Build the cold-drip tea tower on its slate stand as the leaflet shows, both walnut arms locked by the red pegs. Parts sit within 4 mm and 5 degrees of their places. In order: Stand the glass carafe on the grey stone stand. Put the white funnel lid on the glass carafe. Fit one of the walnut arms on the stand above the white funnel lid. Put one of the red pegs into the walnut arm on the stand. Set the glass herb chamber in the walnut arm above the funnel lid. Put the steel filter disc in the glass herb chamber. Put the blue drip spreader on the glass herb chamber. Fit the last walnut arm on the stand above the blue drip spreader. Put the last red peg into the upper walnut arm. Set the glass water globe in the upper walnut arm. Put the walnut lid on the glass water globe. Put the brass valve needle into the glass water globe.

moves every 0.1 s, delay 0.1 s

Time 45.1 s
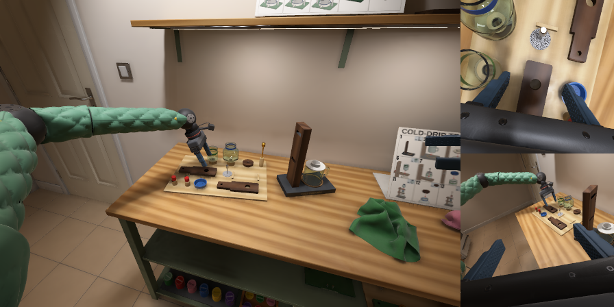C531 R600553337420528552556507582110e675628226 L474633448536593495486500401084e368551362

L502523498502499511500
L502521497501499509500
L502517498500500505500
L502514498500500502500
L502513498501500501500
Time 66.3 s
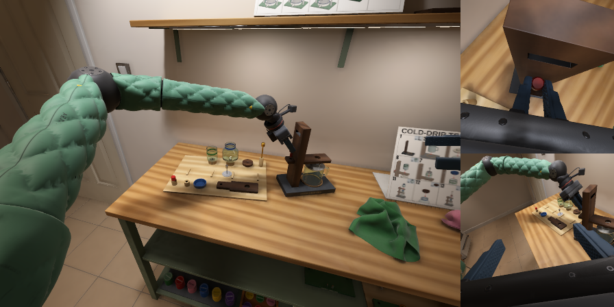C531 R600553337420528552556507582110e674627226 L562605425558581507512500401019e412533379

L498508499
L498505499
hold
hold
hold
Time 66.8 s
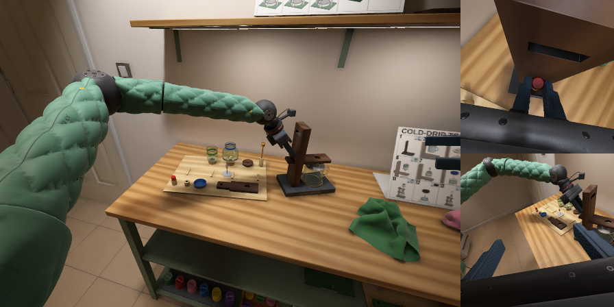C531 R600553337420528552556507582110e675627226 L562608425558581507512500401019e413535379

hold
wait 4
L498504499
L498510499
L498511499e507508503
L499508500
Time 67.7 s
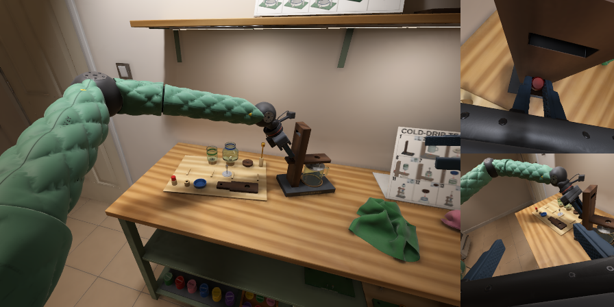C531 R600553337420528552556507582110e675627226 L562611425558581507512500401019e413536380

L499503499
L499501499500500500515
hold
hold
hold
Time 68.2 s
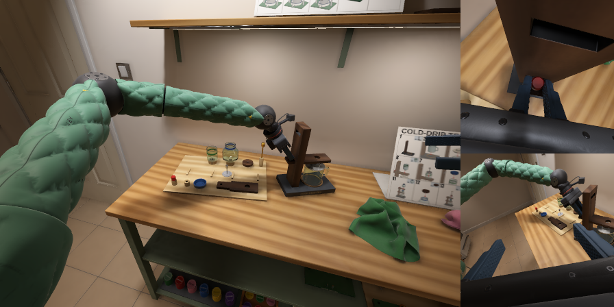C531 R600553337420528552556507582110e675627226 L562612425558581507512500401034e413537380

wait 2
L492489498
L484480498
L473477503500497501500
L465482507500495502500
L455489515499490504500e478489491
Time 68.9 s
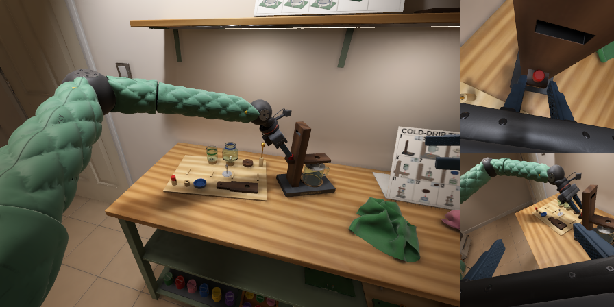C531 R600553337420528552556507582110e675627226 L556607425558581508513500401034e408534378

L449495520499487505540
L446500523498487506540
L444504525498488505540
L445505526498489505540e480501492
L445506526499489505530e481501492
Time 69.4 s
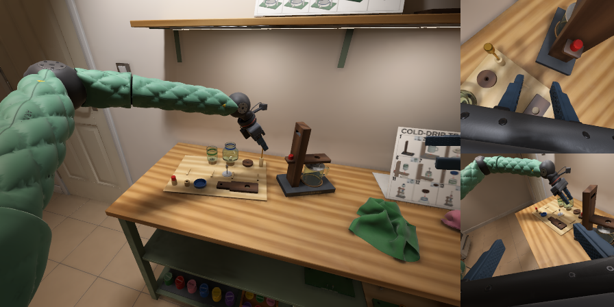C531 R600553337420528552556507582110e675628226 L529606437548586517534499406065e391529371

L447507526499490504500e483503493
L448510525499490504500e485508495
L448511527498490504500e488508496
L450512527498490504500e491508497
L451513528498491503500e493508498
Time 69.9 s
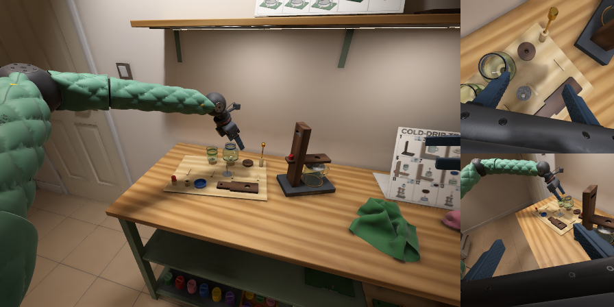C531 R600553337420528552556507582110e675628226 L505610449539589522549500413084e382530367

L451514529498491503500
L451515530498491503500
L454515529498491503500
L461513525499494503500
L474509518500497502500
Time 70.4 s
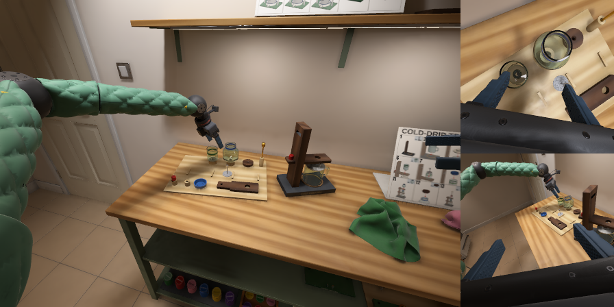C531 R600553337420528552556507582110e675627226 L479619466530592524563499423084e376536364

L486504510
hold
hold
hold
hold
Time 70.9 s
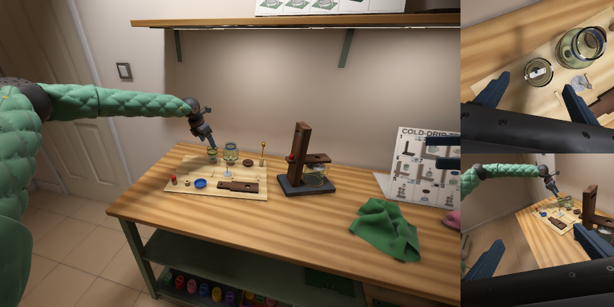C531 R600553337420528552556507582110e675627226 L473621470528593524564500424084e375537364

hold
L501499499
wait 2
L500498498
hold
L500500499
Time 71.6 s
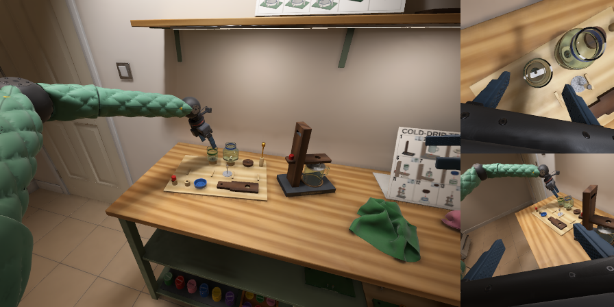C531 R600553337420528552556507582110e675627226 L474621470528593524565500424084e376537365

L502509501e512505508
L505520503e516510511
L507527505e519513513
L508527506
L507522505
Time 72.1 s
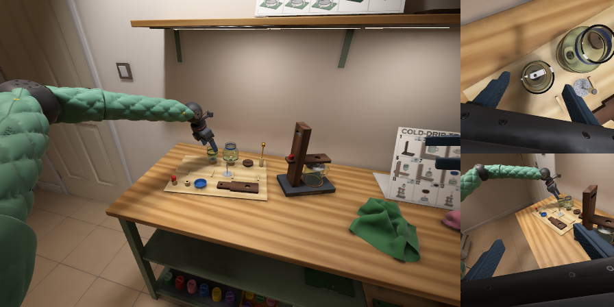C531 R600553337420528552556507582110e675628226 L476629471528593524565500424084e379539367

L505516504
L502508501
hold
L500498499
L500498499500500499460
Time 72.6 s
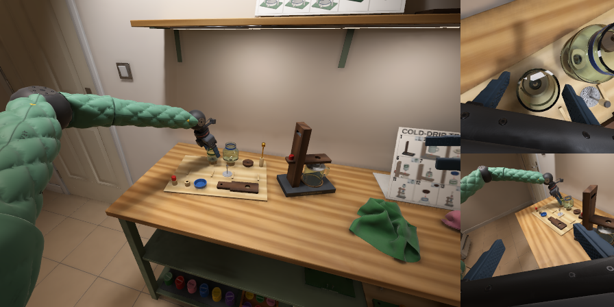C531 R600553337420528552556507582110e675628226 L478637473528593524564500424084e382543369

L500498499500500499460
L499499499500500500460
L500498499500500500460
L500498499500500500460
L500498499500500500490
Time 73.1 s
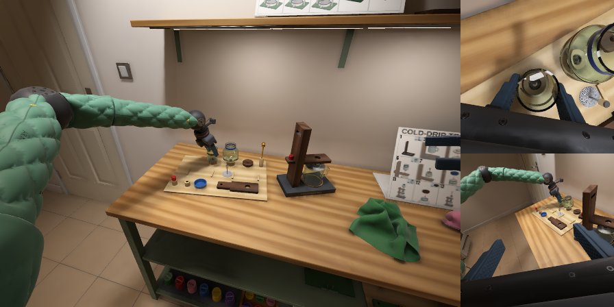C531 R600553337420528552556507582110e675628226 L478636473529593524564500424056e382543369

L499498499500500500490
L499498499500500500490
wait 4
L500487499
L500476498
L500468493501499500500
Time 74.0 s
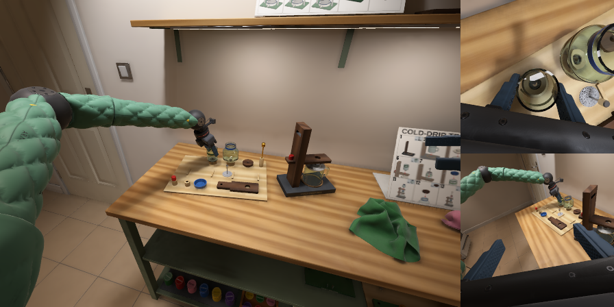C531 R600553337420528552556507582110e675628226 L478635473529593524564499424056e382543369

L501468486500497500500e499486497
L506470472500491500500e497478494
L512475460500485501500e494483493
L519479451500483501500e494489494
L524483451500483500500e502491499
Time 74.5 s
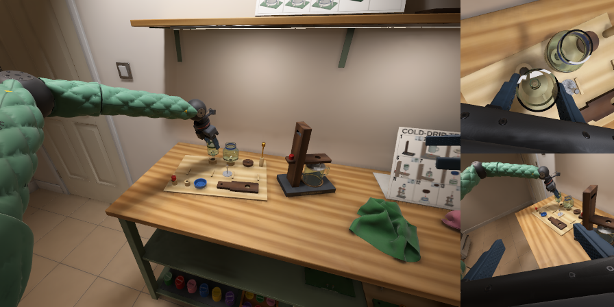C531 R600553337420528552556507582110e675627226 L481621463526593528573500432056e377533364

L530484451500484500500
L533486452499486500500
L536486454499488500500
L539487456500488500500e528482510
L541487458500489500500e535480512
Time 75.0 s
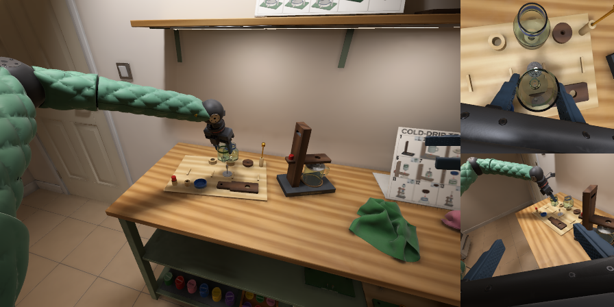C531 R600553337420528552556507582110e675628227 L497613437516593534589501455056e381524364

L542487460500489501500e540482514
L544487462499489500500e544485515
L546488465500490500500e548485515
L547489468500490500500e551486514
L548488471500490500500e555487513
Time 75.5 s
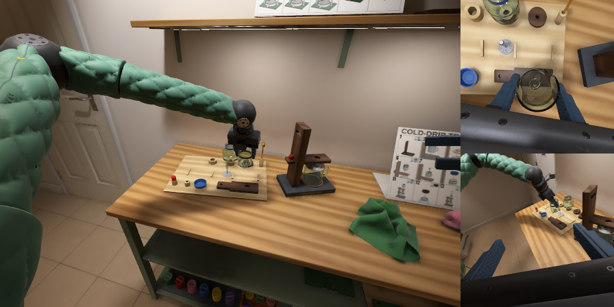C531 R600553337420528552556507582110e675628226 L520607418509593537596501473056e401514370

L550488473499490500500e559489512
L551488476500491500500e560489510
L554489479500491500500e564492509
L554489483500491500500e565495507
L555489489500490500500e566499506
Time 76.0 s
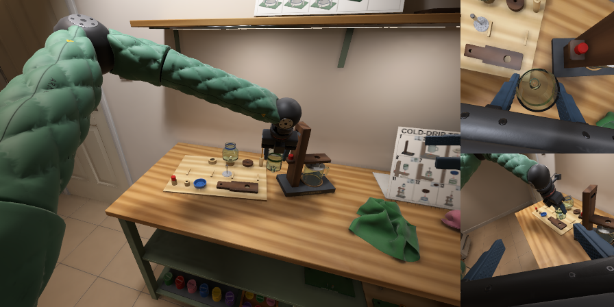C531 R600553337420528552556507582110e675627227 L547602406502593537599502490056e430506374

L555490494500490500500e566502504
L557491500500491499500e567506502
L557492506500492499500
L555493514501494499500
L550494520501497500500
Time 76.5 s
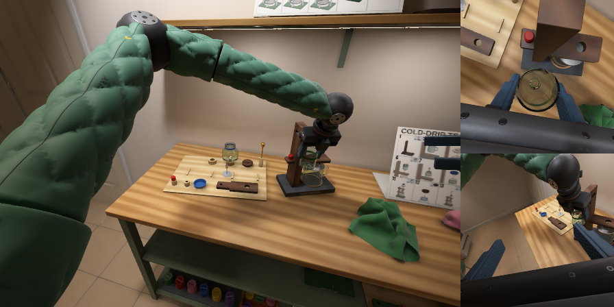C531 R599553337420528552556507582110e674627227 L576598406496593537600502506056e460508374

L540496522
L528497520
L513498513
L503497505
hold
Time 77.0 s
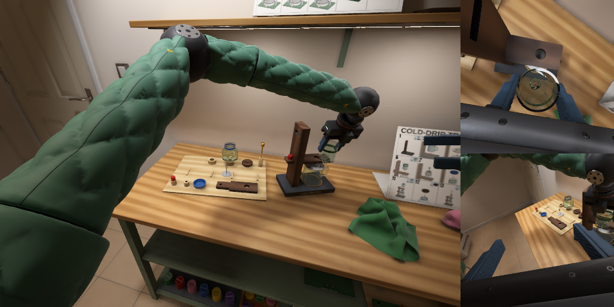C531 R599553337420528552556507582110e674627227 L592598414495593537600502508056e473512373

hold
hold
hold
L498499500
L497499500500499500500
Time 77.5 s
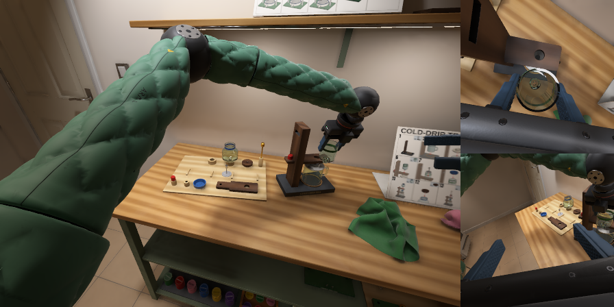C531 R599553337420528552556507582110e674627227 L592598415495593537600502508056e473512373

hold
hold
hold
L498498509
L497498519
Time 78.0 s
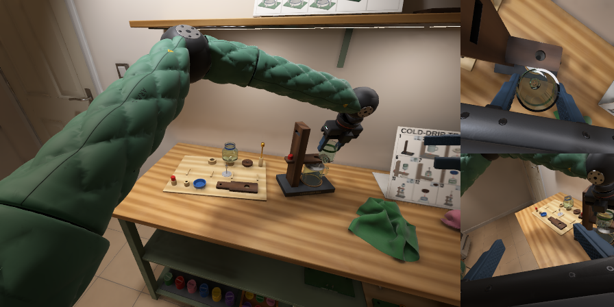C531 R599553337420528552556507582110e674627227 L591598416495593537600502509056e473513373

L496498527
L496499527
L497501525e510514502
L497503520e511514502
L498506511e510512501
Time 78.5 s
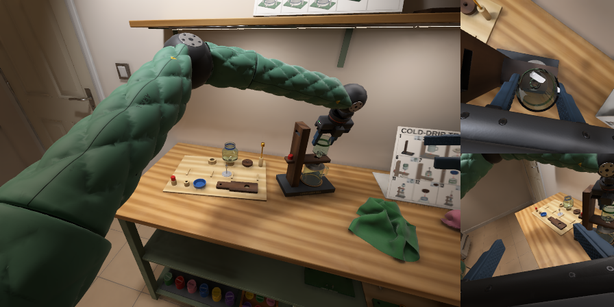C531 R599553337420528552556507582110e674627227 L591599428495593537600502509056e474516374

L498508504e509513502
L498508500
L498507499
L498504499
hold
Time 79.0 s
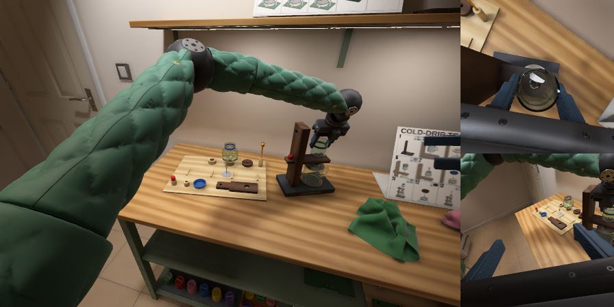C531 R599553337420528552556507582110e674627227 L590603430495593537600502509056e474518375

L499498499
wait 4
L498497499
hold
hold
hold
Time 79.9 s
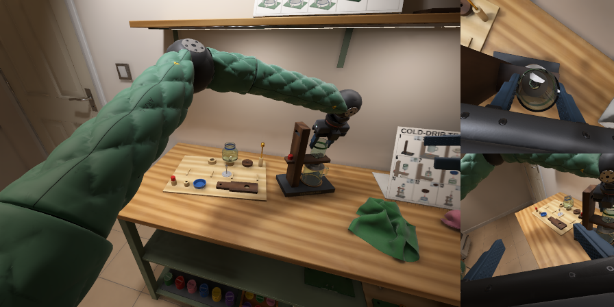C531 R599553337420528552556507582110e674627227 L590603430495593537600502509056e474519375

L498500499
L498503499
L497505499
L497505499
L498502499
L498500499500500500517
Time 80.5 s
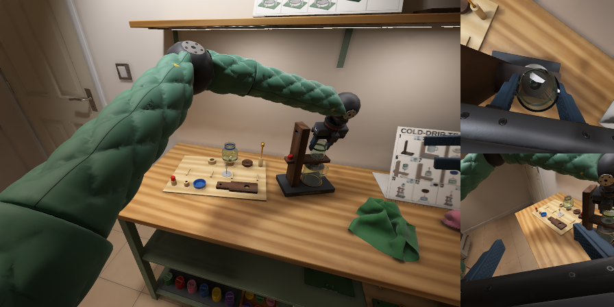C531 R599553337420528552556507582110e674627227 L590606430495593537600502509056e474520375

hold
hold
hold
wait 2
L499487495
L500475490
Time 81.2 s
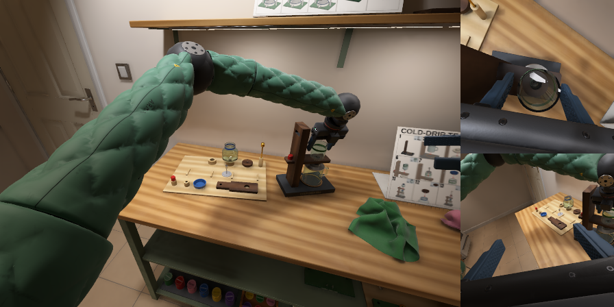C531 R599553337420528552556507582110e674627227 L590606430495593537600502509073e474519375

L501463485
L501461480
L501460472499501500500
L499463463498503500500
L490473462496506500500e489486496
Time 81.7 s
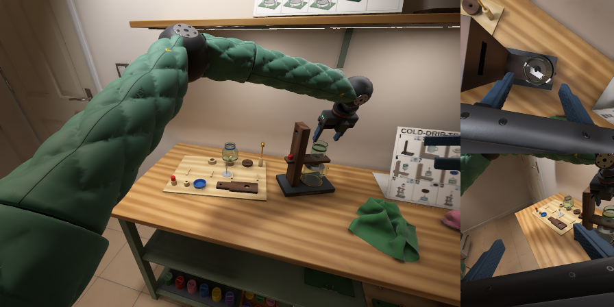C531 R599553337420528552556507582110e674627227 L591590422496593537600501508073e472511373

L478484464494509500468
L461495474493510500500
L449503483493510500500
L442508493493509500500
L441510500494508500500
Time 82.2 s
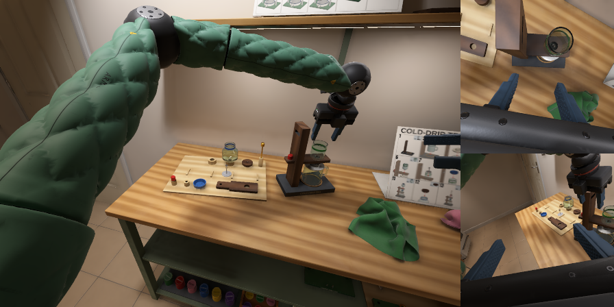C531 R599553337420528552556507582110e674627227 L575583406501596528600502492041e448505374

L441511506495506500500e449515506
L443512510495506500500e452516504
L444514513496505500500e454517502
L444516516496505501500
L446517519497505501500
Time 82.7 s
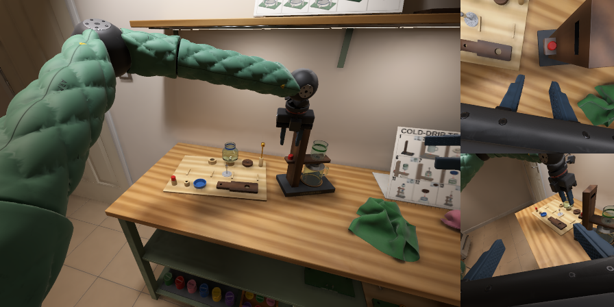C531 R600553337420528552556507582110e674627227 L550589410504598520598500482041e425510375

L448517521497505501500
L450519523497504500500e467520499
L452520524497504500500
L454523526498503501500
L455525528498504501500
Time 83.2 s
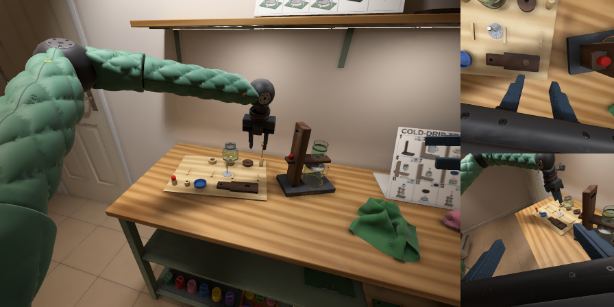C531 R600553337420528552556507582110e675628226 L524599421504599515597500474041e404519373

L458526530498504501500
L460529531498503501500e487522501
L464530531498502500500e492521502
L468530531499502500500e497522504
L474527527e501520505
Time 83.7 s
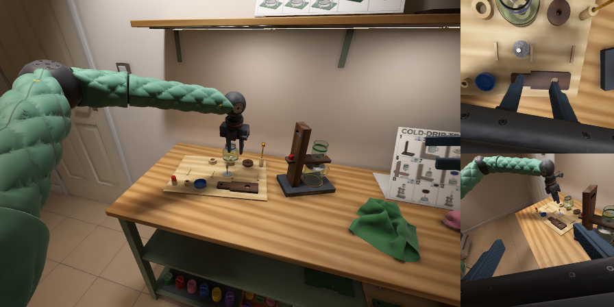C531 R600553337420528552556507582110e675628226 L502616438504599510595500468041e392532372

L481521521
L490511511
hold
L499499499
hold
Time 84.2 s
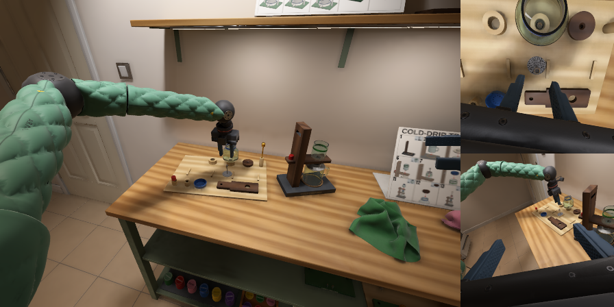C531 R600553337420528552556507582110e675628226 L496624445504599510594500467041e391535372

hold
hold
L500499500
hold
L500499499
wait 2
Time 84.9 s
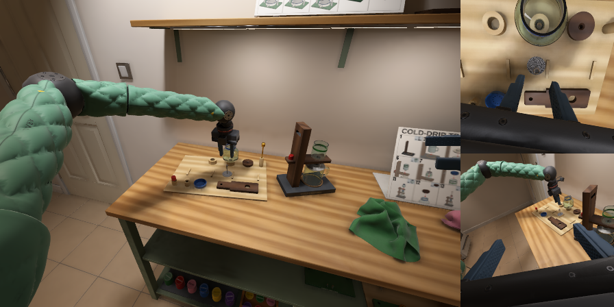C531 R600553337420528552556507582110e675628226 L496624446503599510595500467041e391535372

hold
L499508500
L500517501
L500524501
L499523501
L498522500
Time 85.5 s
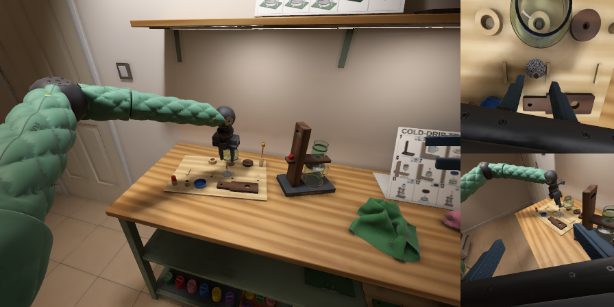C531 R600553337420528552556507582110e675628226 L496633446503599510594500467041e392540374

L499517501
L500513501
L500512500
L500506500
hold
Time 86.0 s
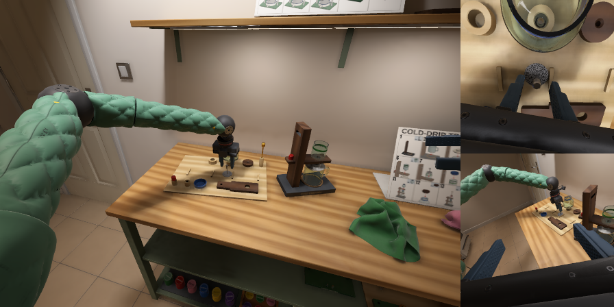C531 R600553337420528552556507582110e675628226 L496640447503599510594500467041e394543375

L499498499
L499499499500500500460
L499499499e508500503
hold
hold
hold
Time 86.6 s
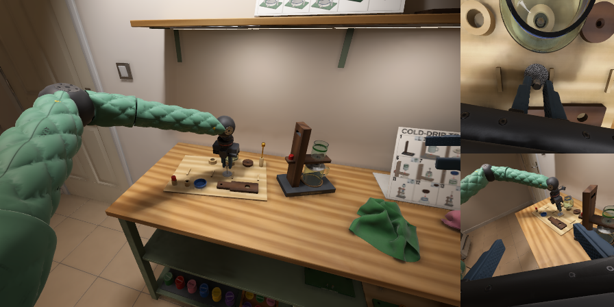C531 R600553337420528552556507582110e675628226 L496640447503599510595500467012e394542375

hold
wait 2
L499487499
L500474498
L503460493500502500500
L507453486500505500500
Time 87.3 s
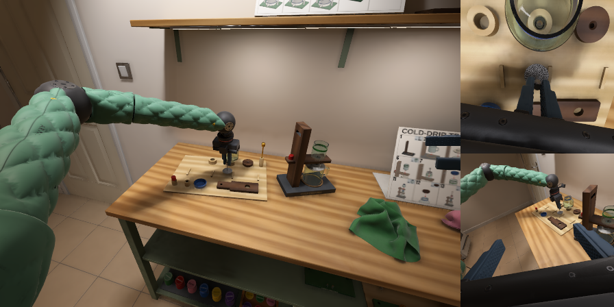C531 R600553337420528552556507582110e675628226 L497634446503599510594500467012e393540374

L512448480500508500500e503479497
L517449474499511500500
L522451471499512500500
L525456470499511500500
L528457469500511500500
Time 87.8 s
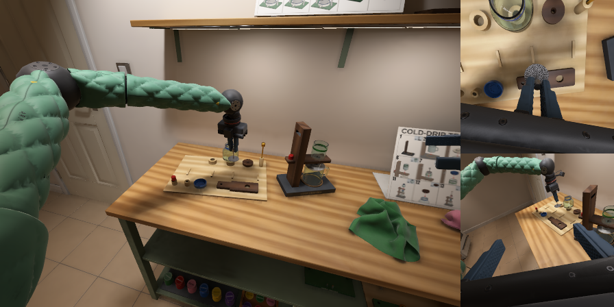C531 R600553337420528552556507582110e675627226 L507607434505599509587500450012e393528371

L530461469500511500500e520482503
L534463468500511500500
L536465469499510500500
L539468470499511500500
L541471471500511500500
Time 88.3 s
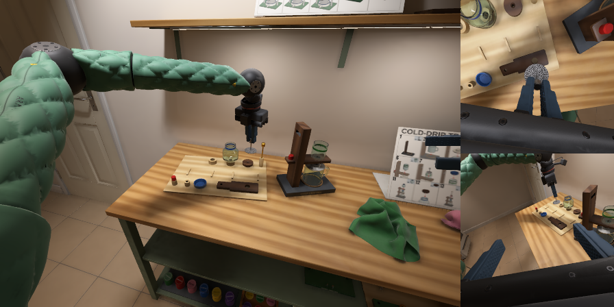C531 R600553337420528552556507582110e675628227 L524589418506600507576500435012e402518372

L544475472500511500500e539487507
L547476473500511500500e544487507
L550479475500511500500e548491508
L551483478500511500500e550495508
L552489484500512500500e553499508
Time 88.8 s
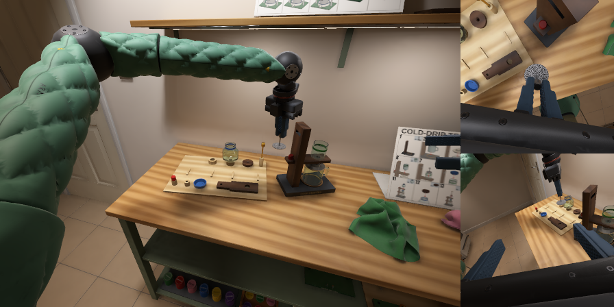C531 R600553337420528552556507582110e675627227 L546579406507600506563501422012e417512374

L554492489500513500500e557503508
L557497495500514500500e560509508
L557500502500514499500e561514507
L552506515500515499500e560519506
L545510527500515499500
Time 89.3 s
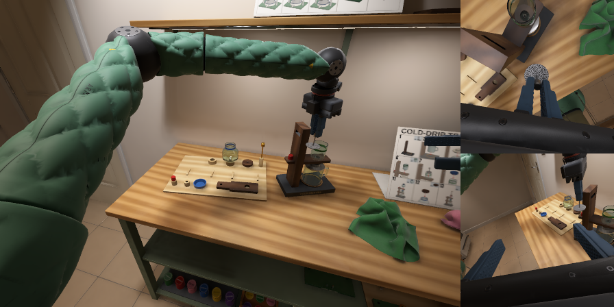C531 R599553337420528552556507582110e674627227 L577578405508600503541500409012e449514377

L531513539500513500500
L519513547501511500500
L505510544
L498506534501503499500
L495502521
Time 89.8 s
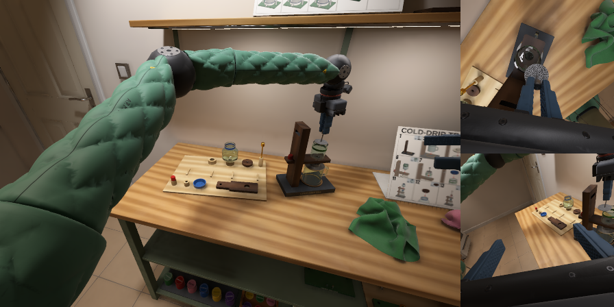C531 R599553337420528552556507582110e674627227 L587584423508600502526500403012e462522378

hold
hold
hold
hold
hold
L497498500
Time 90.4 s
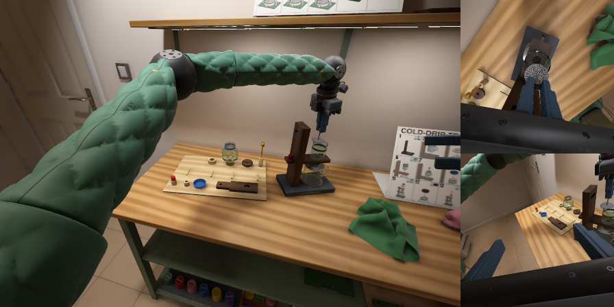C531 R599553337420528552556507582110e674627227 L587584427508600502525500403012e463524379

L496498500
hold
hold
hold
L507500502
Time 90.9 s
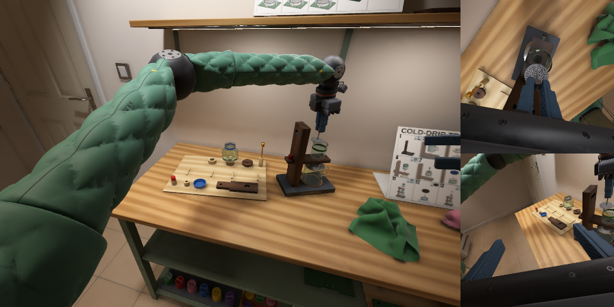C531 R599553337420528552556507582110e674627227 L586584427508600502525500403012e463524379

L514503504
L513507503
L506508501
L499508500
L498507499
